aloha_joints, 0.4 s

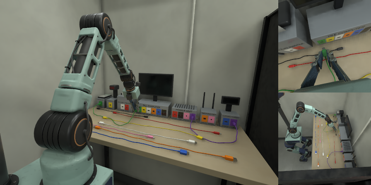R joints -10 26 -3 103 -8 22 14, 647 58 61, 49 -1 -87, -1 -100 1, 17. Torso joints 263. Base. Camera -218 -316 363, 91 37 -19, 38 -92 2
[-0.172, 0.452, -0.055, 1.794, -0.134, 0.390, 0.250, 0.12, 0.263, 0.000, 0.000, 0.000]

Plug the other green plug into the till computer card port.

[-0.168, 0.480, -0.052, 1.762, -0.131, 0.390, 0.247, 0.00, 0.263, 0.000, 0.000, 0.000]
